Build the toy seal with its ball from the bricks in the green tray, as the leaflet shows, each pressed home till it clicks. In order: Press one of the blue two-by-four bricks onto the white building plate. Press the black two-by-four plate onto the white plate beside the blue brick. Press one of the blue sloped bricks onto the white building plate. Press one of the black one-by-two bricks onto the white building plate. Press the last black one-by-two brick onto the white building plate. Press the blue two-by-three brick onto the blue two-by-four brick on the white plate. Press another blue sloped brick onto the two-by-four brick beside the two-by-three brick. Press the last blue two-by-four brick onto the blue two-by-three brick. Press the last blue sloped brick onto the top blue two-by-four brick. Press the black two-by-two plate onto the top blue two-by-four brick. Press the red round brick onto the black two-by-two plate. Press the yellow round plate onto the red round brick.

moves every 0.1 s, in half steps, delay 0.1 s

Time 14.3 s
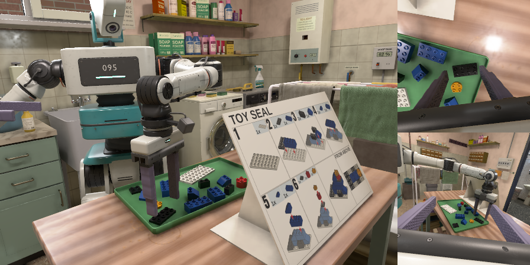C515 R392527416599507513513500401128e306555471 L477582391500600501449501414073e507511459

L499490516500512500500
L498482534500524500468
L497482554500538500500
L494488570500550500500
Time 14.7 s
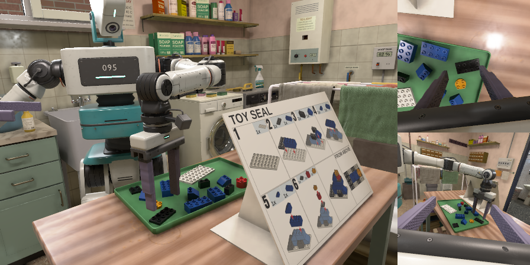C515 R392527416599507513513500401128e306555471 L476580395500600501441501419073e511510461

L494494578502556502500
L494500580502558502500
L494506578502554500500
L493510572502550500500e535498531
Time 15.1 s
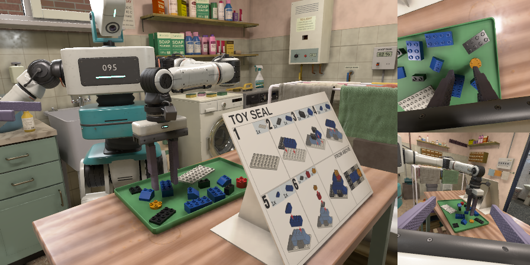C515 R392527416599507513513500401128e306555471 L475579414501600500411501454041e526510471

L495516554504538501500e523498520
L496520536504526501500
L499514518
hold
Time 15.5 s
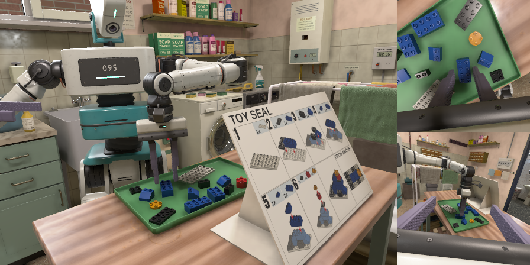C515 R392527415599507513513500401128e305556471 L474582424501600501402501478041e529510474

L500500500500500500500
hold
hold
L500506498500500502500
L501514496
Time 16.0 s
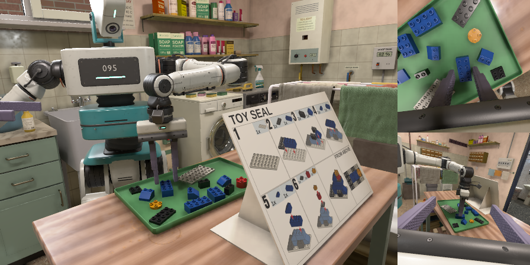C515 R392527416599507513513500401128e305556471 L474582425501600501402501478041e529510474

L500520498
L500522500
L500520500
L500516500
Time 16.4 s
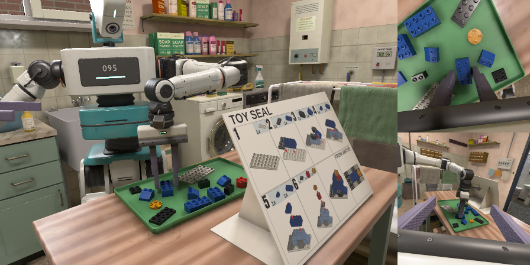C515 R392527416599507513513500401128e305556471 L474586424500600501402500478041e529512474

L500510500
hold
hold
L500500500498500500460
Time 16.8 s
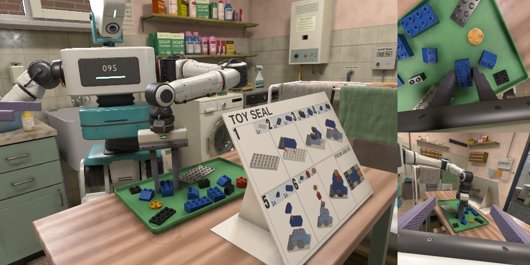C515 R392527416599507513513500401128e305556471 L474589424500600501402500478041e529513474

L500500500498500500460
L500500500500498500460
hold
L500498500500500500467
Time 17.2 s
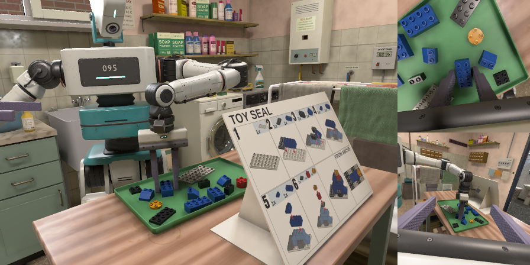C515 R392527416599507513513500401128e305556471 L474589424500600501403500478031e529513474

hold
hold
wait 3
L500486500
L502470502500502500500
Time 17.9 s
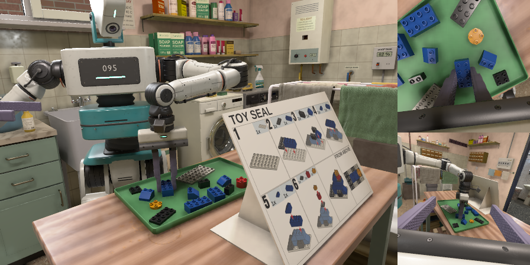C515 R392527416599507513513500401128e305556471 L474587424500600500402500478030e529512475

L513458517500516500500
L526454535502532500500
L538468549502544500500
L544486559502552500500
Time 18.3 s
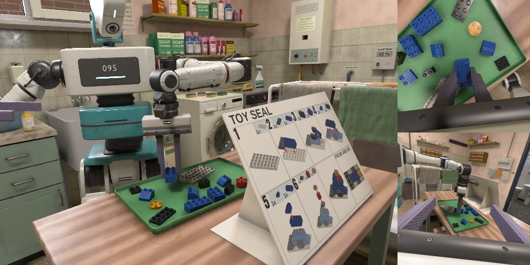C515 R392527416599507513513500401128e305556471 L479579431500600500400500499030e535509481

L548500561500556500500
L548508561502556500500
L544516559502554500500
L541520554502550500500
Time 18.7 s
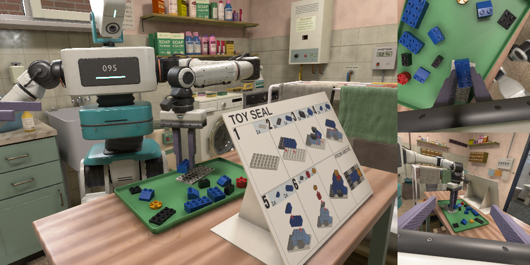C515 R392527416599507513513500401128e306556471 L490580444500600500409500541030e545509496

L532524540502538498500
L520522526500524498500
L508514512500512500500
hold
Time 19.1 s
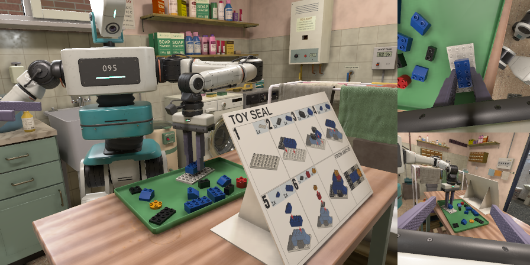C515 R392527416599507513513500401128e305556471 L495584451501600501419500559030e548511503

L500500500
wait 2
L500502498
hold
L500504500e498496498
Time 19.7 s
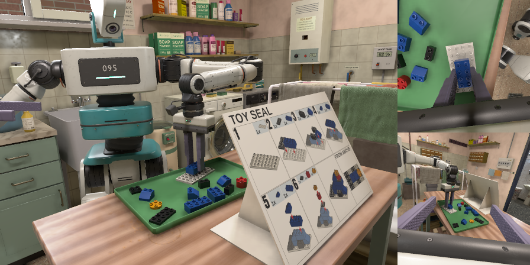C515 R392527416599507513513500401128e305556471 L495585451500600501419500559030e548511503

L500506500e498496498
L500508500e500500500
L500510500e500502500
L502510502
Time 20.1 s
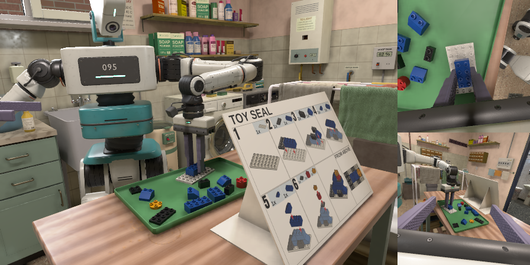C515 R392527416599507513513500401128e306555472 L495586451500600501419500559030e548510503

L502512502
L501516504
L501520504
L501520506504498501500
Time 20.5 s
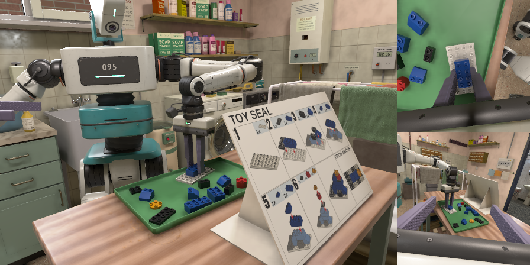C515 R392527416599507513513499401128e306555472 L495586451501600500419501559030e548510503

hold
hold
L501524506
L501528508
hold
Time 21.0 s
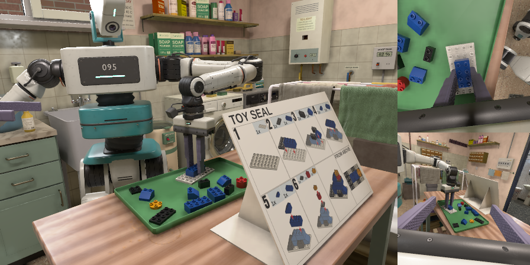C515 R392527416599507513513499401128e306555472 L495586451501600500419500559030e548511503

hold
hold
L501512504
L502502500502500500511
L502500500
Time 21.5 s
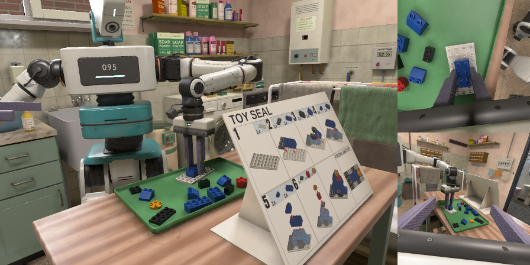C515 R392527416599507513513500401128e306555472 L495587451500600500419500559030e548511503

L500500500
hold
hold
hold
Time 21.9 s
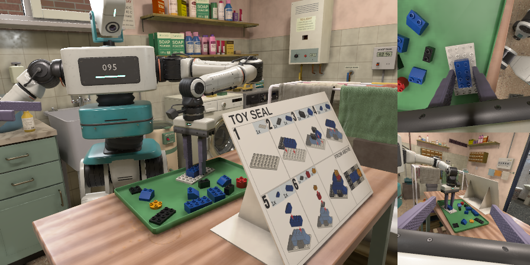C515 R392527416599507513513500401128e306555472 L495587451500600501419500559041e548511503

L500496500
L500480500
L499462496500502500500
L491456472500520500500
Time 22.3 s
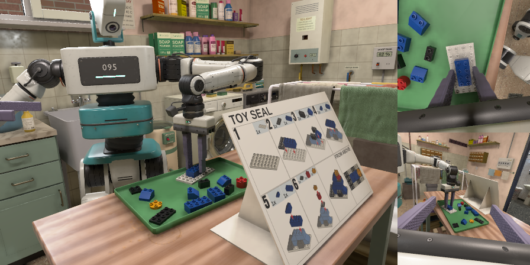C515 R392527416599507513513500401128e306555472 L495583450500600501419500559041e548509503

L483458446500540500532
L476470427500554500500
L474486418500560500500
L473496414500562500500
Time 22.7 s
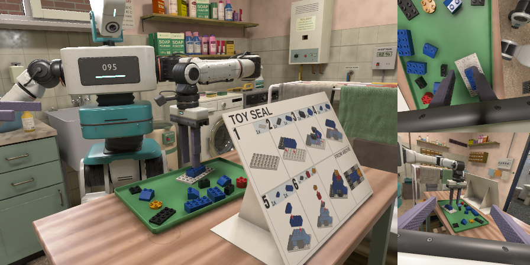C515 R392527416599507513513500401128e306555472 L490576435500600501447499585052e541507489

L473500414500564500500e453494431
L473504414500564500500
L473506414498564500500
L472510416498564502500
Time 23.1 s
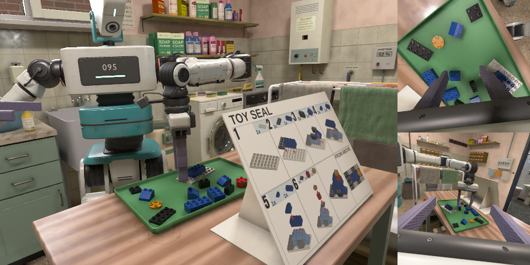C515 R392527416599507513513500401128e306555472 L484576416501600502493498600073e529507474

L473512414500562502500
L474516416498560500500
L475518422498558500500
L482522440498546502500
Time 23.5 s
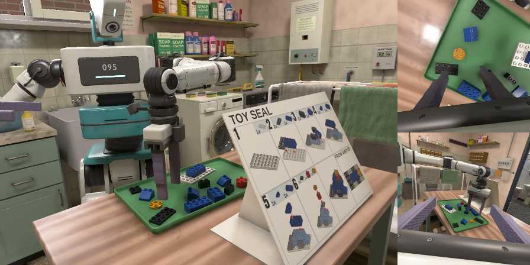C515 R392527416599507513513500401128e306555472 L478579400501600502533498594073e518508465

L489522457498530502500
L496514479498516500500
hold
hold
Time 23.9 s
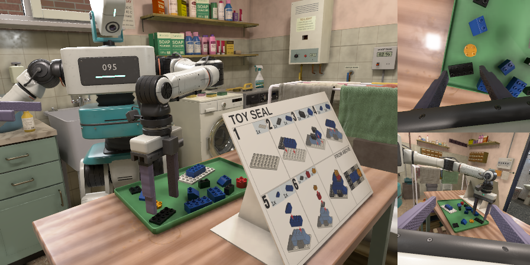C515 R392527416599507513513500401128e306555472 L476582393500600502552498586073e508510460

hold
L499508494498498500500
L500514490
L499526494
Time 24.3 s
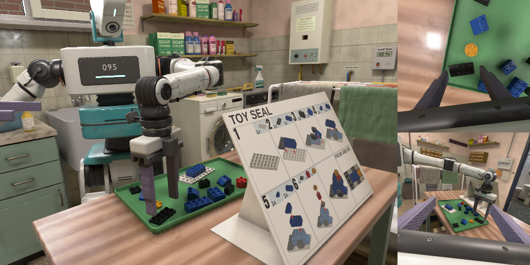C515 R392527416599507513513500401128e306555472 L476583392501600501551499586073e508511460

L500534498
L500532500
L500524500
hold
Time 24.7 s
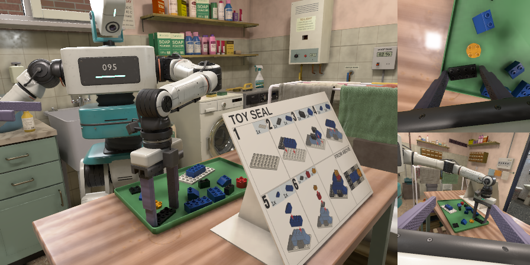C515 R392527416599507513513500401128e306555472 L476590391500600500551499586073e506514459

hold
L502506500500500500500
hold
hold
